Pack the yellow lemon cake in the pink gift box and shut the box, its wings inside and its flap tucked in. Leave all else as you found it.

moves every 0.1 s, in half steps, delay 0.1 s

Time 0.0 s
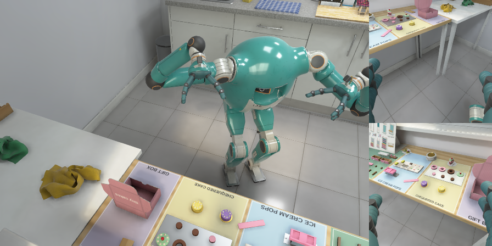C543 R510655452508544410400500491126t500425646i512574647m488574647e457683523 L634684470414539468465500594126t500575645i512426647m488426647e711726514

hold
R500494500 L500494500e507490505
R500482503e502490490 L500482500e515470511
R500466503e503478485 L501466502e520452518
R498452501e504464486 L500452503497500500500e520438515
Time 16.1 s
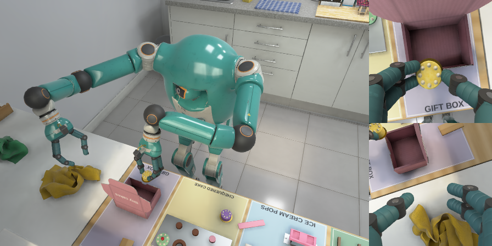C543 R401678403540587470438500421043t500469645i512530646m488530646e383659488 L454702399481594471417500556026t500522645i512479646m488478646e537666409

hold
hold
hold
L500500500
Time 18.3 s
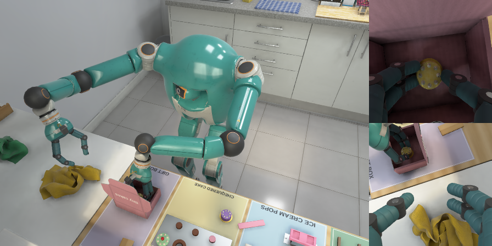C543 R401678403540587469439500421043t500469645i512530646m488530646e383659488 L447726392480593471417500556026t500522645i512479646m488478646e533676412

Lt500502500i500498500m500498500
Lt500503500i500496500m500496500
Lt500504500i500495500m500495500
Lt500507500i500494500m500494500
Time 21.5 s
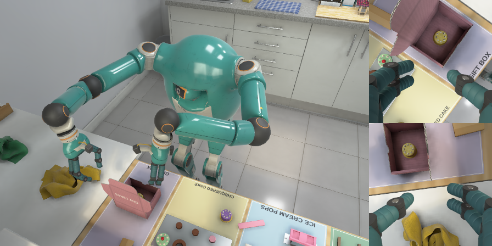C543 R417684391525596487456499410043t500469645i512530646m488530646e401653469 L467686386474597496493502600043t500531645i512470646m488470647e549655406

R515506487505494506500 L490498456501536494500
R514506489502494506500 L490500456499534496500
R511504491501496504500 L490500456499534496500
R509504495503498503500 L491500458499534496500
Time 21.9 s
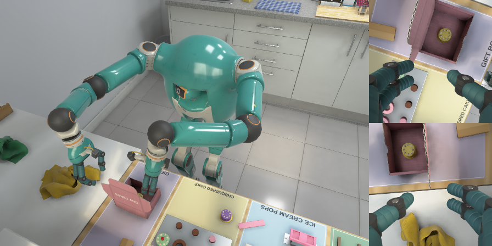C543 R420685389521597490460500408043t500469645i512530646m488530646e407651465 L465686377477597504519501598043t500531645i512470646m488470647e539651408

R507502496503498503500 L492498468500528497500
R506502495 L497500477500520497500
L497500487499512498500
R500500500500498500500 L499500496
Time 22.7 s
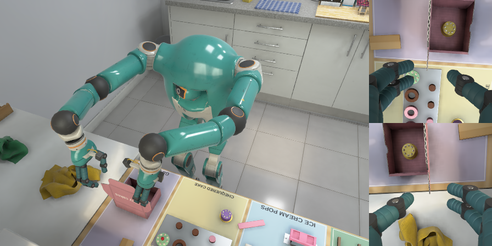C543 R422686388520598492462500408043t500469645i512530646m488530646e409651464 L464686370481598508538500592043t500531645i512470646m488470647e531649410

R513546497504500499500t500505500i500496500m500496500 L490548503503500497500t500496500i500504500m500505500
R513542497t500505500i500496500m500496500 L493544504t500496500i500504500m500505500
R509538498t500505500i500496500m500496500 L493540504t500496500i500504500m500505500
R507534499t500505500i500496500m500496500 L494534505t500496500i500504500m500505500
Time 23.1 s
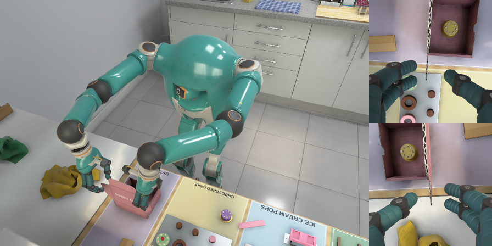C543 R424695387520598494462502408032t500475645i512525646m488525646e409657463 L462696371482598510539498592033t500525645i512475646m488476647e530654411

R504520499t500505500i500496500m500496500 L495520504t500496500i500504500m500505500
Rt500505500i500496500m500496500 Lt500496500i500504500m500505500
R500500500t500505500i500496500m500496500 Lt500496500i500504500m500505500
Rt500505500i500496500m500496500 Lt500496500i500504500m500505500
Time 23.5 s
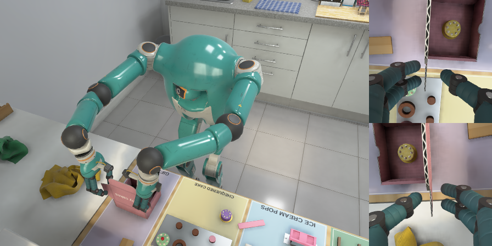C543 R425698387520598494462502408021t500482645i512520646m488520646e409658463 L461699372482598510539498592022t500521645i512480646m488482647e530655410

Rt500505500i500496500m500496500 Lt500496500i500504500m500505500
Rt500505500i500496500m500496500 Lt500496500i500504500m500505500
Rt500505500i500496500m500496500 Lt500496500i500504500m500505500
Rt500505500i500496500m500496500 Lt500496500i500504500m500505500
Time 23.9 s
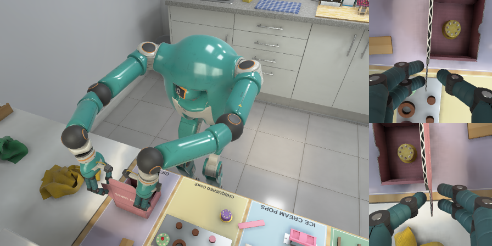C543 R425699387520598494462502408011t500488645i512516646m488516646e409658463 L461699372482598510539498592013t500516645i512485646m488487647e530655410

Rt500505500i500496500m500496500 Lt500496500i500504500m500505500
Rt500505500i500496500m500496500 Lt500496500i500504500m500505500
Ri500496500m500496500 Lt500496500i500504500m500505499
Ri500496500m500496500 Lt500496500i500504500m500504499
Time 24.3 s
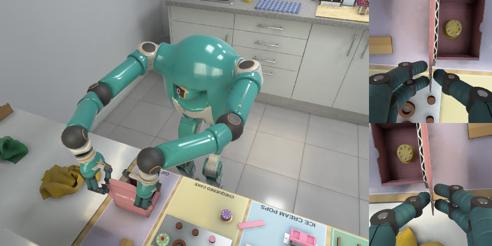C543 R425699387520598494462502408001t500493646i512511646m488512646e409658463 L461699372482598510539498592003t500511645i512489646m488493647e530655410

Rt500500499i500496500m500501500 Lt500498500i500504500m500501500
R501500502500510500500t500502499i500500499m500499500 L501500502498490501500t500501500i500504500
R504500505498520501500t500505498i500498499m500497499e479502512 L501500504498480501500t500499500i500499500
R504500507497528500500t500508497i500497498m500494498 L504500507498472501500t500495498i500501499m500504498
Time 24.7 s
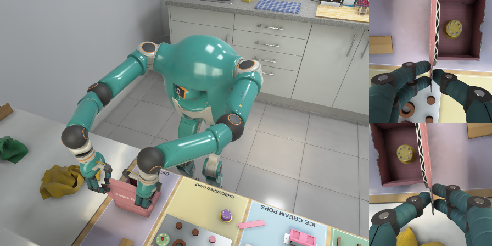C543 R425699387520598493457502410000t500493645i512510646m488511647e407659465 L461699372481598508534499594000t500511646i512493647m488493647e532656409

R505500509497534500500t500509496i500495498m500493497 L502500509498466501500t500492497i500504498m500506497
R505500509497536500500 L502500509498464501500t500491496i500506497m500508496
R505500506499536498500i500495498 L502500509501464502500i500505498
R505500506499536498500m500492497 L502500509501464502500
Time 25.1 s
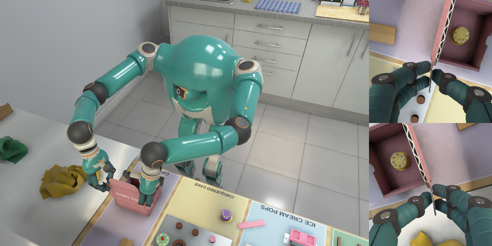C543 R426699389516598486436500423000t500495645i512509646m488511647e402661468 L462699373479598502509500600000t500509645i512494645m488493647e538658408

R505500506499536498500 L500500510500464503500m500508497
R507500505499536498500 L500500510500464503500
R507500505499536498500 L499500508501464502500
R508500506497536497500 L499500508501464502500
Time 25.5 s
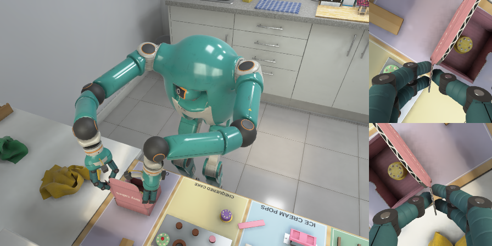C543 R427699390512598482418500443000t500495645i512509646m488511647e400663470 L462699375478598496482500598000t500508645i512494646m488493647e541659407

R508500506497536497500 L499500508501464504500
R508500504497536497500 L499500508501464504500
R509502505496536495500 L498502510499464506500e504512499
R508502506495536497500 L496502511498464504500
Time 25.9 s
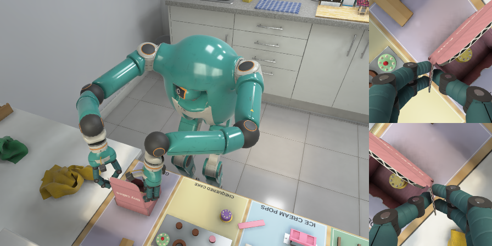C543 R429699391509597477405501468000t500495645i512509646m488511646e398665472 L462699377478597490456499590000t500508645i512494646m488493647e543660407

R508502506495536497500 L496502511499464506500
R509502505495534497500e492502506 L498502510498464507500
R511502504492534496500 L498502510496464508500
R509502505492534496500 L498502510496466508500
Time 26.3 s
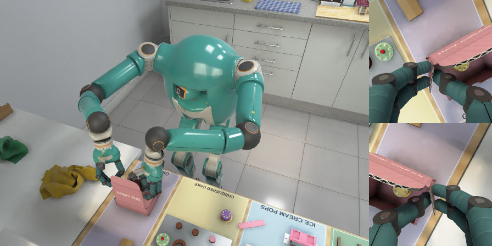C543 R430699392504596472400502494000t500495645i512509646m488511646e396666474 L461700379477596482433498575000t500508645i512494646m488493647e545662407

R509502505491534495500 L498502510498466510500
R509502505488534495500 L499502511496466511500
R509502505488534495500 L499502511496466514500
R511504507486534493500 L497504513496466514500
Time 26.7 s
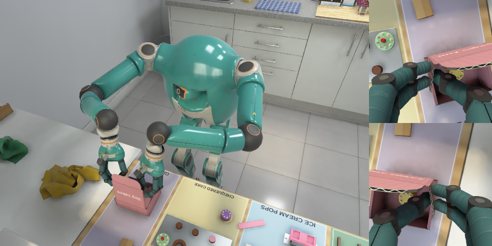C543 R432700393498593464402506520000t500495645i512509646m488511646e395669475 L461700381476593473417495555000t500509645i512494646m488494647e547664406

R511504507485532491500 L497504513494468515500
R508504506484530493500 L497506513493470516500
R511506507484530493500 L498506510494470518500
R512508508481530495500 L499508511491470518500
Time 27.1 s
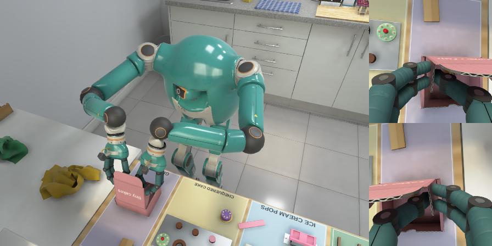C543 R434700395493589454410514542000t500495645i512509646m488511646e394674477 L460701383473589463407486534000t500509645i512494646m488494647e548668407

R512510511476526496500 L501508514487472519500
R511514514472520500500e501552520 L502512519480480519500
R511516517471512506500e512576524 L505514519474486519500
R511518520469504510500e511578532 L508518519472494516500
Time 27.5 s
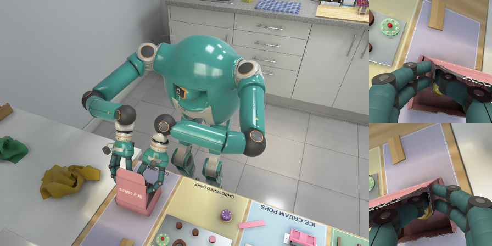C543 R436702397485579441419525553000t500495645i512510646m488511646e395685481 L460703386469579447405476520000t500509645i512493646m488494647e551673407

R509520521469496515500e502568540 L508520519469504513500
R507522521470490520500e497560544 L510520518467510507500
R505522519474488522500e499554545 L510522515467512504500
R503518513481490518500e501542538 L506516511473510502500
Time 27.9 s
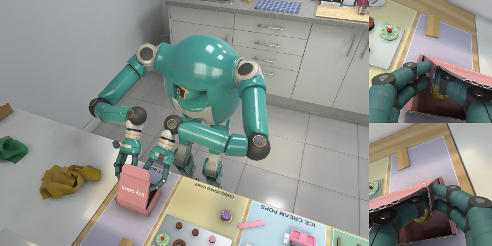C543 R437706401479561424415526545000t500495645i512510646m488510646e395698491 L462707390461562431408474529000t500509645i512493646m488494647e556679408

R502514509486490514500e503532532 L500512510479510499500e507494499
R501514507489492515500e502528527 L497512513482510500500e493434485
R504512507489492515500e503526526 L500512510484508500500e478376479
R504512507489492512500e506528526 L505512503486506499500e459354488
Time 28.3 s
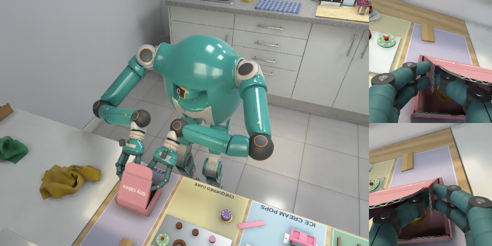C543 R437709403477550416409520537000t500495645i512510646m488510646e395705497 L463709392456549425410480539000t500508645i512492646m488494646e555666406

R502510506490492510500e509530526 L505512503489506499500e437352505
R503506503e510522518 L504506499492502499500e445394512
R503502500497498503500 L505500496
R502502499
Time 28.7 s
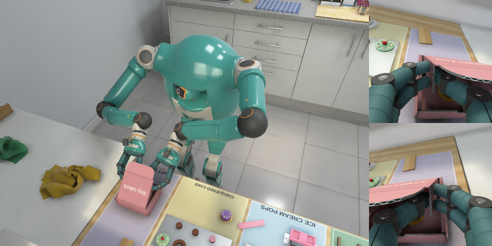C543 R437710404478544413407517532000t500495645i512510646m488510646e397709501 L464711392454543422412483544000t500509645i512493646m488494646e546645407

L500502497502500499500
hold
hold
Rt500506497m500494498 L498500501499500496500
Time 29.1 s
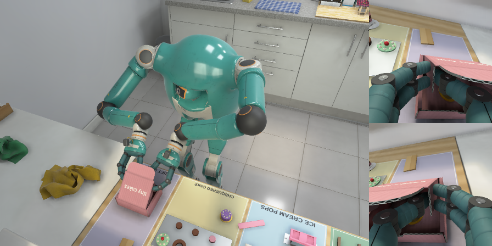C543 R438711404478543413407516532000t500495645i512510646m488510646e397709501 L464711392454544423411484543000t500509645i512493646m488494647e546645407

Rt500503499i500497499m500497499 L500500500498500491500
Rt500499500i500501500m500501500 L500500500495500488500
Rt500498500i500502500m500502500 L500500500494500487500
Rt500497500i500503500m500503500 L500500500495500488500
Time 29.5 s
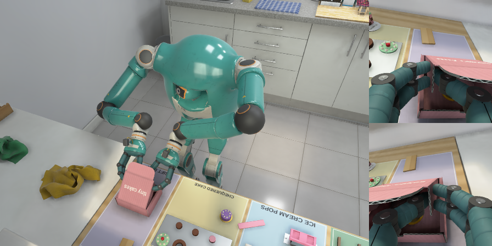C543 R437710404478543413407516532000t500494646i512511646m488511646e397709501 L464711392457545421411491544000t500509645i512493646m488494646e543643408

R501498502t500496500i500504500m500504500 L500500500497500490500
R505490519t500488500i500510500m500510500e508514506
R509482536t500482500i500515501m500518500e516526516 Le496494501
R511476545501498504500i500511500m500518499e517528517
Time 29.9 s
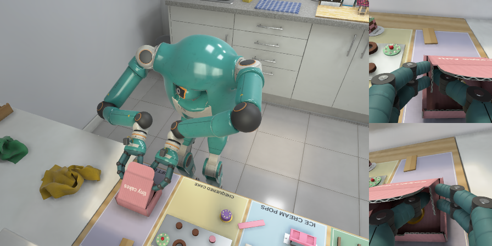C543 R438709406478543413407516531015t500486645i512518646m488518647e398712503 L464711392460546421410497544000t500508645i512493646m488494647e542642408

R510474544503494510500i500506500m500507500e511518514
R504478530507488518500t500496500m500499500e494498505
R500482516508484525500m500495500e477476498
R499482508509482529500e471464493
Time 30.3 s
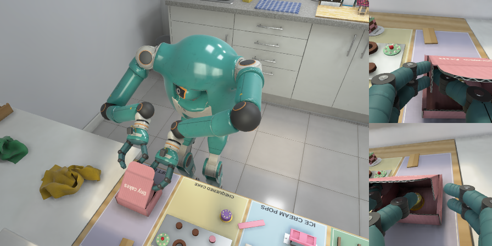C543 R440704414480544412403506525037t500473646i512526646m488529646e397712504 L464711392460546421410497544000t500508645i512493646m488494647e542642408

R501482507509480529500e469462494
R499484508509478529500e469462494
R499484508509480529500e469460494
R499484508510480528500
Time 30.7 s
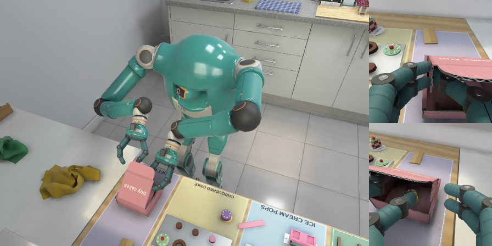C543 R440700416483545412402483510036t500473646i512526646m488526646e390703503 L464711392460546421410497544000t500508645i512493646m488494647e542642408

R498482507510480528500
R499484508509480529500
R501484507509480529500
R504488502509480529500
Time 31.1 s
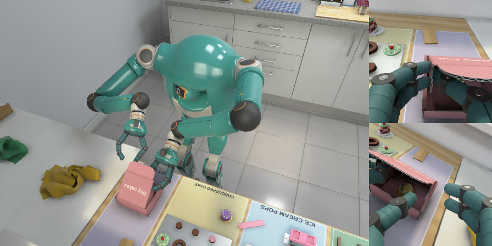C543 R440697418486547413408461493036t500473646i512526646m488526646e386695502 L464711392460546421410497544000t500509645i512493646m488494647e542642408

R506490498509480529500
R506492495509480529500e487460485
R508492494510480528500
R509490495510480528500
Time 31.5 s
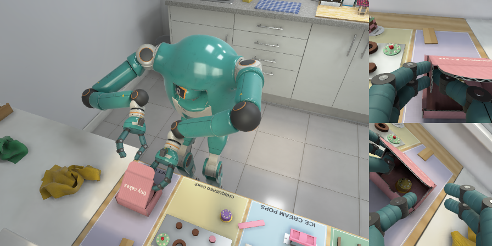C543 R441695418489550414421443477036t500473646i512526646m488526646e383687499 L464711392460546421410497544000t500508645i512493646m488494647e542642408

R509492495509480529500
R508492494509480529500
R511492494509480529500
R512492493509478529500
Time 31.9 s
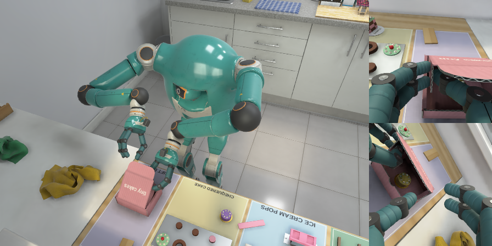C543 R443693417490554416441429462036t500473646i512526646m488526646e383680495 L464711392460546421410497544000t500509645i512493646m488494647e542642408

R512494493509478529500
R515492490509480529500e504464476
R518494490509482526500
R518496490508484522500
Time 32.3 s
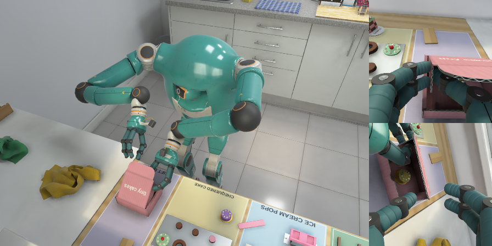C543 R446691415491557418465421449036t500473646i512526646m488526646e384673490 L464711392460545421410497544000t500509645i512493646m488494647e542642408

R512498493506488516500
R507498496502494509500
hold
R500500500
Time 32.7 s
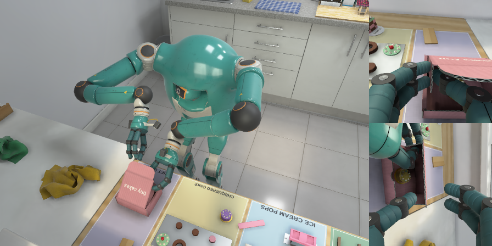C543 R449691414491558419477420445036t500473646i512526646m488526646e385671487 L464711392460546421410497544000t500509645i512493646m488494647e542642408

R500500500500500500500
R499502498t500504500i500496500m500496500
R498510491504500499500t500505500
R496518483507502496500t500505500i500496500m500496500
R496520480507502496500t500505500i500496500m500496500
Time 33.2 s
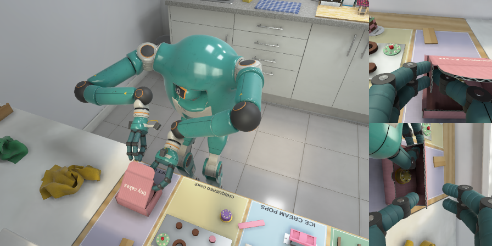C543 R448693412491561421476422443028t500477646i512523646m488523646e386672487 L464711392460546421410497544000t500509645i512493646m488494647e542642408

R496522480507502496500t500505500i500496500m500496500
R496522480507502496500t500505500i500496500m500496500
R496518483506502498500t500505500i500496500m500496500
R498510491504500499500t500505500i500496500m500496500
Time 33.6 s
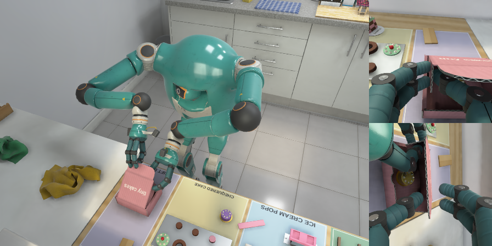C543 R448697408491565424473426439018t500483646i512518646m488518646e387674486 L464711392460546421410497544000t500509645i512493646m488494647e542642408

R500504497t500505500i500496500m500496500
Rt500505500i500496500m500496500 Lt500493497m500508496
Rt500505500i500496500m500496500
Rt500505500i500496500m500496500
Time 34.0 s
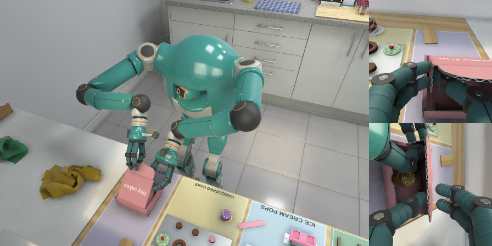C543 R448698407492566425473426438007t500489646i512514646m488514646e387674485 L464711392460546421410497544000t500509645i512493646m488494646e542642408

Rt500505500i500496500m500496500
Rt500505500i500496500m500496500
Rt500501500i500496500m500496500
Ri500495500m500495500
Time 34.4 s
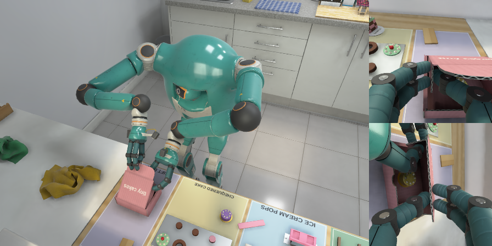C543 R448698407492566425473426438000t500493646i512510647m488510647e387674485 L464711392460545421410497544000t500509645i512493646m488494646e542642408

Rt500502499i500499500m500499500
Rt500507497i500499499m500498499
Rt500511496i500497498m500497498 Lt500495498i500503499m500506498
Rt500511495i500495497m500494497 Lt500498499i500501499m500502499
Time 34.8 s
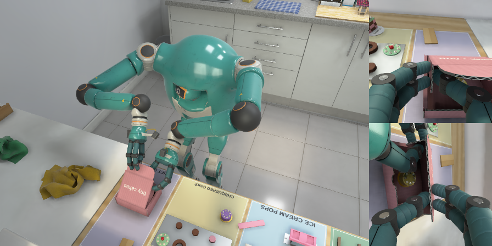C543 R448698407492566425473426438000t500494646i512509647m488510647e387674486 L464711392460545421410497544000t500509645i512493646m488494646e542642408

Rt500509496i500494497 Lt500501500i500499500m500499500
Ri500493497m500493497 Lt500502500i500498500m500498500
Lt500503500i500497500m500497500
Lt500504500i500496500m500496500
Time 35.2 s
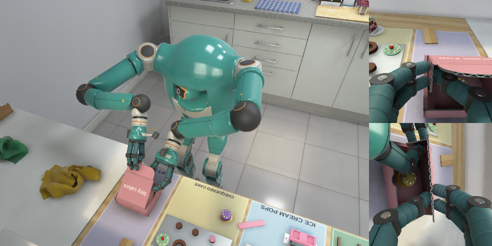C543 R448698407492566425473426438000t500495645i512509646m488509646e387674485 L464711392460546421410497544002t500511645i512491646m488491647e542642408

Lt500512500i500488500m500486499
Lt500519500i500480501m500477499
Lt500525500i500474501m500474500
Lt500527500i500471501m500473501
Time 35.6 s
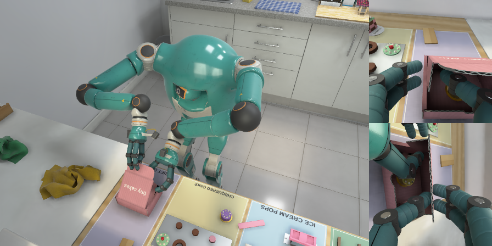C543 R448698407492566425473426438000t500495645i512509646m488509646e387674486 L464711392460546421410497544039t500529646i512473647m488472646e542642408

Lt500527500i500471500m500473500
Lt500526500i500471500m500472500
Lt500528500i500474500m500475500
Lt500521499i500479499m500480499
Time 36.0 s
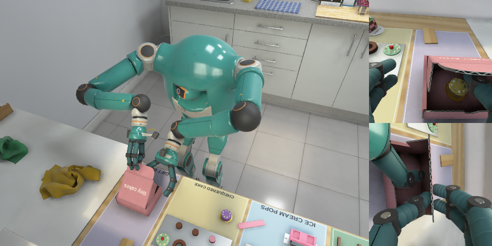C543 R448698407492566425473426438000t500495645i512509646m488509646e387674486 L464711392460546421410497544107t500563647i512438648m488439647e542642408

Lt500511499m500488499
Lt500505499
Lm500498500
Lt500501500
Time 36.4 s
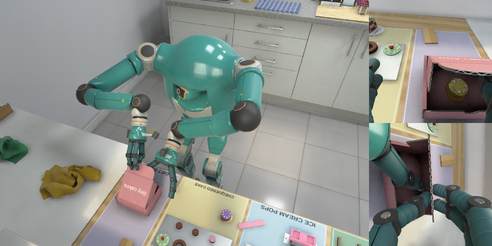C543 R448698407492566425473426438000t500495645i512509646m488509646e387674486 L464711392460546421410497544126t500575645i512426647m488426646e542642408

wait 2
L501498502
L507492512
L513486525
L517482533
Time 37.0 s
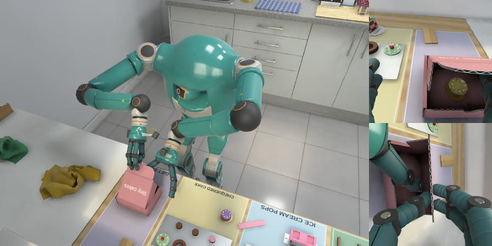C543 R448698407492566425473426438000t500495645i512509646m488509646e387674486 L465710394460546421410497544126t500575646i512426647m488426647e542641408

L520480533502502499500
L521478529505504496500
L522478521508506494500e524464504
L521480506514510489500
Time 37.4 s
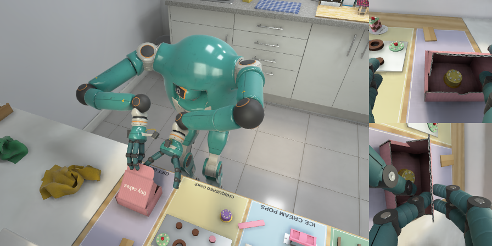C543 R448698407492566425473426438000t500495645i512509646m488509646e387674485 L470705401459548423411498546126t500575646i512426647m488426647e546636409

L521484493517514486500
L521486488519516485500
L521486488520516483500
L518484488519516485500
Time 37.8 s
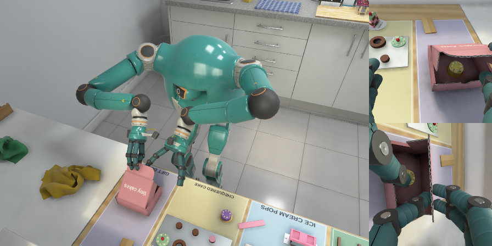C543 R448698407492566425473426438000t500495645i512509646m488509646e387674485 L474702400457562434416500555126t500575646i512426647m488426647e559627410

L518484488519516485500
L518488488519516485500
L517488486517518486500
L514494486512522490500e537482513
